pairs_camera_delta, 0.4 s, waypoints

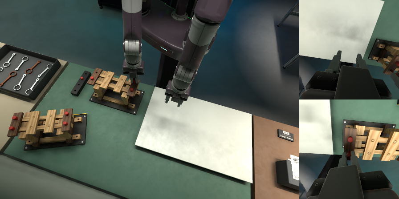R -78 -102 798, -5 47 88, -100 -6 -3, 15. L 111 9 730, -6 47 88, -95 -28 9, 48. Base. Camera 819, 5 -47 -88

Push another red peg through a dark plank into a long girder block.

R: position x=-1 y=+7 z=+12 rotation rx=-0.2 ry=-0.1 rz=-0.2 grip=-4 | L: position x=+0 y=+0 z=+0 rotation rx=-0.1 ry=+0.1 rz=-0.4 | base forward=+0 left=+0 turn_left=-0.1
